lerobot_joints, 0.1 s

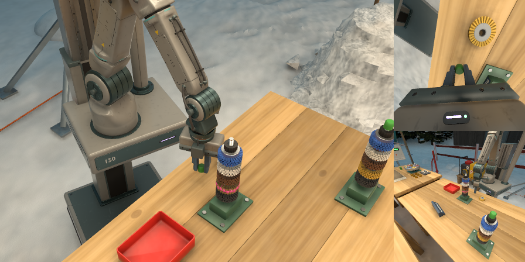R joints -25 14 -4 130 2 36 66, 401 129 44, 0 0 -100, 73 68 0, 20. Torso joints 417. Camera 1070 -262 869, -65 37 -67, 49 87 0
{"j1.pos": -24.6, "j2.pos": 14.0, "j3.pos": -4.5, "j4.pos": 129.8, "j5.pos": 2.2, "j6.pos": 36.5, "j7.pos": 65.5, "grip.pos": 18, "t1.pos": 417.5}

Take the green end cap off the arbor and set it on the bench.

{"j1.pos": -24.6, "j2.pos": 16.8, "j3.pos": -4.4, "j4.pos": 131.1, "j5.pos": 2.8, "j6.pos": 32.3, "j7.pos": 65.9, "grip.pos": 0, "t1.pos": 417.5}
